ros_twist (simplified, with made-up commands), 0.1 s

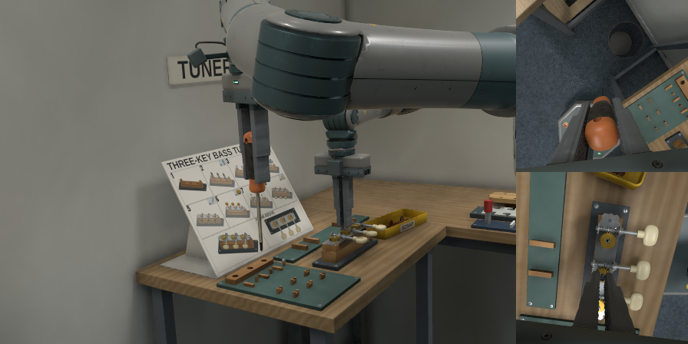R 517 -111 88, -1 0 -100, -99 14 1, 8. L 503 350 300, -1 0 -100, 80 -59 0, 33. Base. Camera 66 1153 475, 47 -86 -19, -88 -46 -6

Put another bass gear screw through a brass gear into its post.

right_twist: {linear: {x: 0.000, y: 0.000, z: -0.008}, angular: {x: 0.00, y: 0.00, z: 0.00}}
right_gripper: {position: 0.000}
left_twist: {linear: {x: 0.000, y: 0.000, z: 0.000}, angular: {x: 0.00, y: 0.00, z: 0.00}}
left_gripper: {position: 0.023}
cmd_vel: {linear: {x: 0.000, y: 0.000}, angular: {z: 0.00}}
